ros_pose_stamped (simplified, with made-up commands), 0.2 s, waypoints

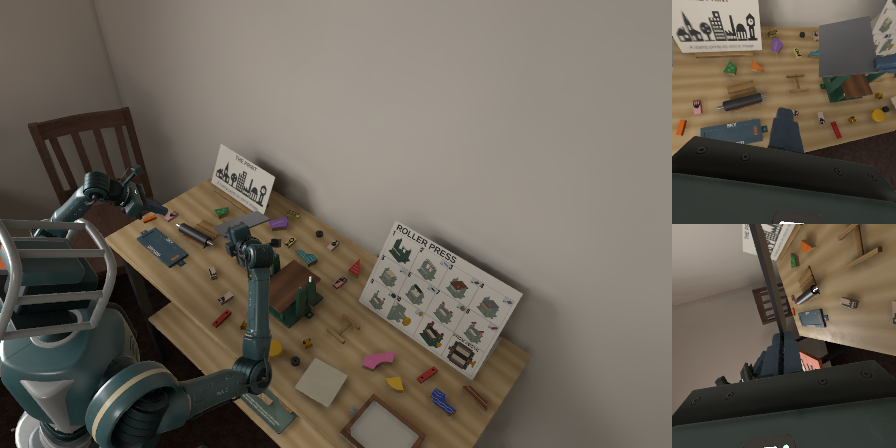R 527 62 264, 23 88 -43, -11 -41 -90, 4. L 451 274 279, 66 -25 -71, -36 -93 0, 0. Base. Camera -68 -786 1298, 57 44 -69, 65 -76 5
right_pose: {position: {x: 0.5275, y: 0.0621, z: 0.2639}, orientation: {x: -0.837, y: 0.110, z: -0.066, w: 0.532}}
right_gripper: {position: 0.0037}
left_pose: {position: {x: 0.4510, y: 0.2741, z: 0.2785}, orientation: {x: 0.909, y: -0.168, z: 0.374, w: 0.070}}
left_gripper: {position: 0.0000}
base: {forward: 0.0000, left: 0.0000, turn_left: 0.000}

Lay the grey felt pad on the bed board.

right_pose: {position: {x: 0.5279, y: 0.0597, z: 0.2634}, orientation: {x: -0.837, y: 0.108, z: -0.065, w: 0.532}}
right_gripper: {position: 0.0000}
left_pose: {position: {x: 0.4510, y: 0.2743, z: 0.2785}, orientation: {x: 0.909, y: -0.168, z: 0.374, w: 0.070}}
